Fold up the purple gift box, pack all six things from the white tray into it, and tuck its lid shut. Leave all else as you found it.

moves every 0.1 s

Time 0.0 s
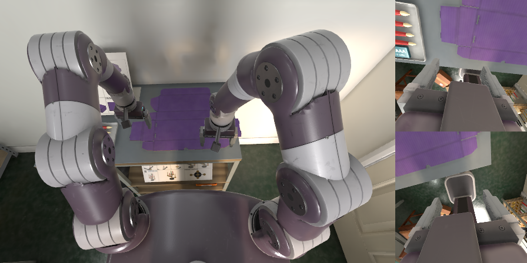C559 R520660334501600499600499496094e534544299 L440670359500600499600500497094e446556320 E502559

R501499499 L501499499
B503504504
B510513514
B517523524
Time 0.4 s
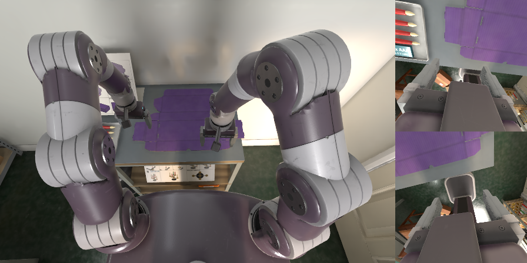C559 R519660335500600500600500496094e533544300 L439669360500600500600500497094e446556321 E502559

B519525526
L495502502 B514518518
hold
R506498494
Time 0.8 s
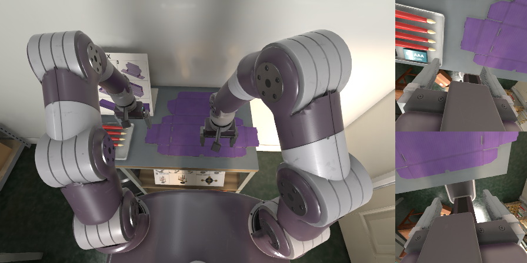C559 R522661333501600499600499496094e537544297 L441671358501600499600499497094e449556318 E502559

hold
hold
hold
hold
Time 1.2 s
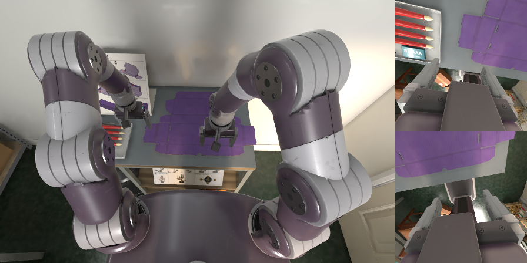C559 R520661334501600499600499496094e534544299 L440670360500600499600500497094e446556320 E502559

hold
hold
hold
hold
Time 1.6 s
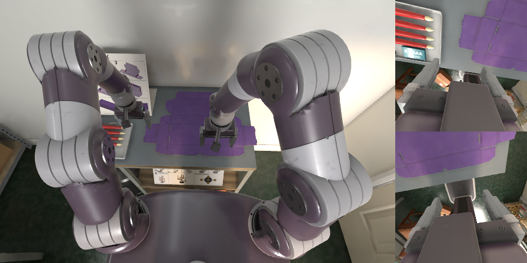C559 R520660334501600499600499496094e533544299 L440670359500600499600500497094e446556320 E502559

R500501500 L500501500
R500507500e500508501 L500507500e500508501
R500516499e500516500 L500515499e500516500
R501522499e500522501 L501522499e500523501
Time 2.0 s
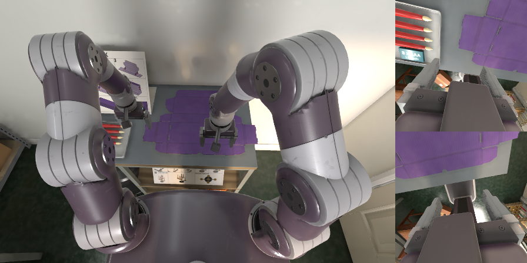C559 R520661334501600499600499496094e534544300 L440671359500600499600500497094e446555320 E502559

R501525499e499524503 L501525499e500525502
R501524499e499524502 L501524499e500524502
R500521499e500522500 L500520499e500521500
R500515499e501519497 L500515499e500518498
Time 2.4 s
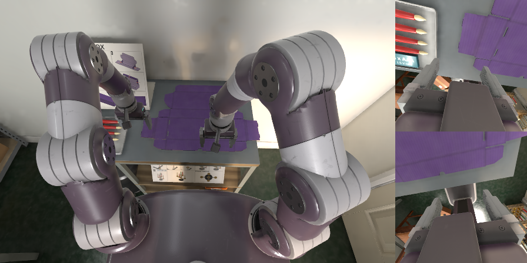C559 R520662334501600499600499496094e533544300 L440671359500600499600500497094e446556321 E502559

R501507499e502511496 L500507499e500511497
R501501499
L501499499
hold
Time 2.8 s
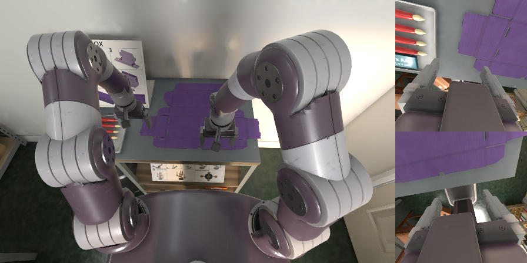C559 R520660334501600499600499496094e534544299 L440670360500600499600500497094e446556320 E502559

hold
hold
E498494
E494486
E493482
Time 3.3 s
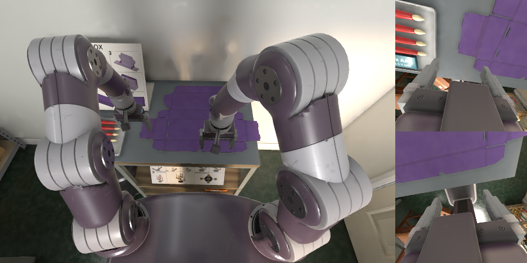C558 R519661334501600499600499497094e533545299 L439670359500600499600500498094e445557320 E501558

hold
hold
hold
hold
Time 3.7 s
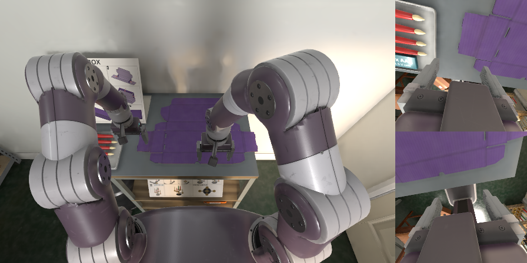C555 R517662333501600499600499499094e532546299 L436671357500600499600500500094e444557318 E500555

hold
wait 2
R515505514501488500487 L502502511501515500484
R529510530501476499473 L503505522501529501469
R535512538501472499500 L504507527501534502500
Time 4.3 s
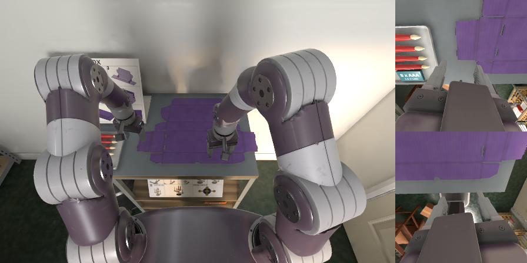C555 R525664342501600500598499521067e535548304 L437673363500600500596500473063e444560321 E500555

R536512538501470499487 L504507527501535501485
R536512536502469499500 L504506525501535501500
R535512535502469499487 L504506524502535501484
R535512535502469498500 L504507524502535501500
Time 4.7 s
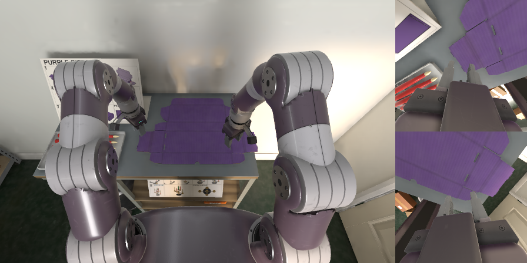C555 R540670357501600501579499562041e542555315 L439676374499600502570502428031e445567326 E500555

R536512537502469498487 L504508525502535501484
R535512537502469499500 L504510524502535501500
R535512537502469499486 L504513522502535501485
R534513537502469498500 L503516520502535501500
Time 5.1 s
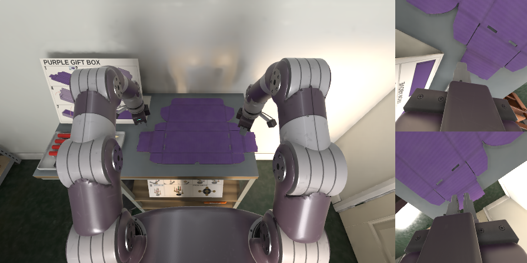C555 R554675373500600503544497590014e550564324 L440681385499600504524504403000e446575332 E500555

R531516537502470498486 L503517517502533501500
R521522537502469499500 L502511509501521501500
R511527533502471499500 L501503502
R504519520502482499500
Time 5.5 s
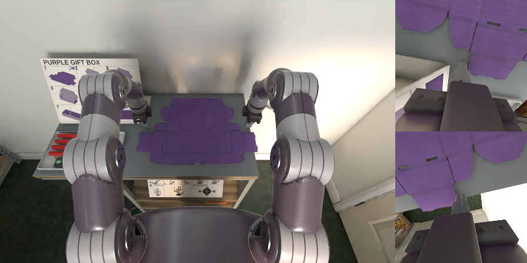C555 R562685387500600504503496600000e556579333 L441685388500600505499505400000e446581334 E500555

R501506507502493499500
hold
hold
hold
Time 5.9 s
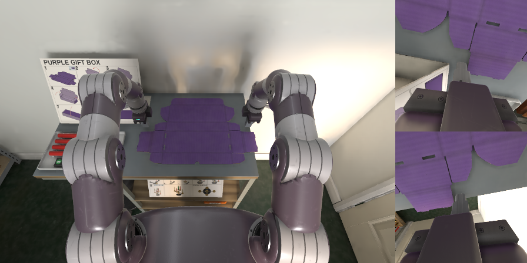C555 R562686388500600505500495600000e556581334 L441685388500600505499505400000e446581335 E500555

L500500500
R500505498 L501504500
R500514497 L501512499
R500517497 L502516498
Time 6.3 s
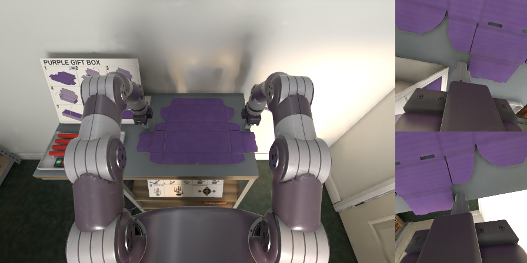C555 R562690388500600505500495600000e556583335 L441689388500600505500505400000e446583335 E500555

R500514497 L501514498
R500508493500501500500 L500508493
R500503487 L500502486
R500503479 L500502480
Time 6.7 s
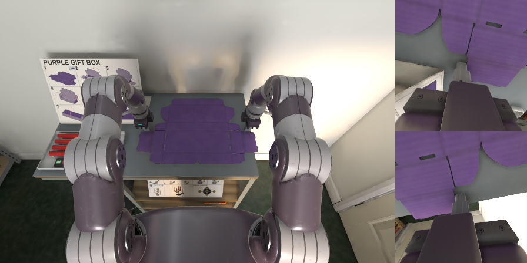C555 R562692385500600506501494600000e556584334 L441692385500600506500506400000e446584335 E500555

R500503474 L500502476
R500503474 L500502475
R500503474 L500502475
R500503475 L500502475
